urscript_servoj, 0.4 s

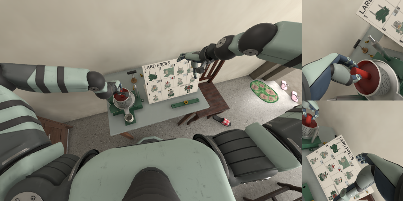R joints 161 56 30 128 43 -6 -48, 450 -235 349, 0 0 -100, 91 41 0, 81, tips 13 -25 94, 17 104 95, 4 104 96, -10 104 93. L joints 113 33 58 128 62 34 -2, 460 135 205, 3 -1 -100, -100 4 -3, 16, tips 13 -24 105, 20 -52 106, 6 -53 105, -8 -36 47. Torso joints 827. Base. Head -8 64. Camera 116 -9 738, 43 -6 -90, -14 -99 0
servoj([2.8025, 0.9696, 0.5267, 2.2261, 0.7481, -0.1011, -0.8334]) # right
rq_move(0) # right
set_thumb([0.013, -0.025, 0.094]) # right
set_index([0.017, 0.104, 0.095]) # right
set_middle([0.004, 0.104, 0.096]) # right
set_ring([-0.010, 0.104, 0.093]) # right
servoj([1.9769, 0.5808, 1.0108, 2.2347, 1.0791, 0.6019, -0.0411]) # left
rq_move(204) # left
set_thumb([0.013, -0.024, 0.105]) # left
set_index([0.020, -0.052, 0.106]) # left
set_middle([0.006, -0.053, 0.105]) # left
set_ring([-0.008, -0.036, 0.047]) # left
set_torso([0.827])
set_base([0.000, 0.000, 0.0000])
set_head([-0.1399, 1.1183])

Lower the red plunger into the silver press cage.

set_ring([-0.010, 0.105, 0.093]) # right
servoj([1.9534, 0.5738, 0.9981, 2.2250, 1.0619, 0.6286, -0.0490]) # left
rq_move(252) # left
set_thumb([0.015, -0.045, 0.098]) # left
set_index([0.018, -0.040, 0.102]) # left
set_middle([0.005, -0.044, 0.101]) # left
set_base([0.000, 0.000, 0.0001])
set_head([-0.1398, 1.1167])
